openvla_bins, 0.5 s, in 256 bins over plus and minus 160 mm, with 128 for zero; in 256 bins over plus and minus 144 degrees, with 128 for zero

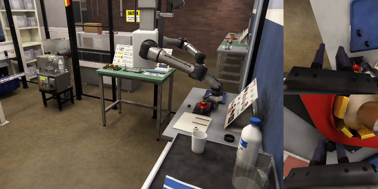R 577 100 1644, -1 92 38, -44 -35 83, 26. L 525 -182 1920, 0 93 38, 69 28 -67, 30. Camera 746, 1 -92 -39

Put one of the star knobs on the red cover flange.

127 108 122 128 128 128 0 128 128 128 128 128 128 82
